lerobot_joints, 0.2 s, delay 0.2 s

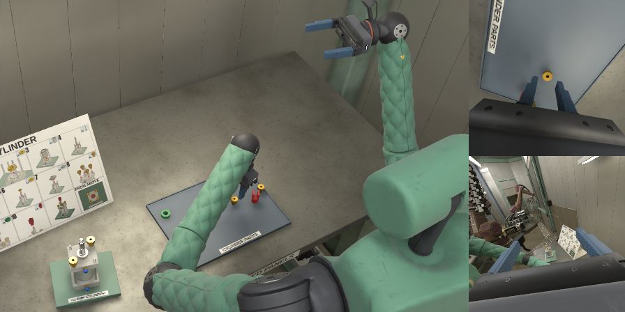R joints 42 18 1 111 -79 86 -24, 731 -163 680, 7 99 -7, 100 -8 -6, 110. L joints 38 11 -50 84 35 -101 -19, 778 -33 73, 0 0 -100, 92 40 0, 36. Torso joints 833. Base. Camera -383 644 1656, 60 -33 -73, -37 -92 12
{"right_j1.pos": 42.2, "right_j2.pos": 17.7, "right_j3.pos": 0.5, "right_j4.pos": 111.5, "right_j5.pos": -78.9, "right_j6.pos": 85.8, "right_j7.pos": -23.8, "right_grip.pos": 100, "left_j1.pos": 38.1, "left_j2.pos": 11.4, "left_j3.pos": -50.3, "left_j4.pos": 83.6, "left_j5.pos": 35.4, "left_j6.pos": -100.6, "left_j7.pos": -18.9, "left_grip.pos": 32, "t1.pos": 832.7, "forward.pos": 0.0, "left.pos": 0.0, "turn_left.pos": 0.0}

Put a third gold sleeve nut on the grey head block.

{"right_j1.pos": 42.3, "right_j2.pos": 17.7, "right_j3.pos": 0.5, "right_j4.pos": 111.5, "right_j5.pos": -78.9, "right_j6.pos": 85.8, "right_j7.pos": -23.8, "right_grip.pos": 100, "left_j1.pos": 38.1, "left_j2.pos": 11.5, "left_j3.pos": -50.2, "left_j4.pos": 83.6, "left_j5.pos": 35.5, "left_j6.pos": -100.5, "left_j7.pos": -19.0, "left_grip.pos": 32, "t1.pos": 832.7, "forward.pos": 0.0, "left.pos": 0.0, "turn_left.pos": 0.0}
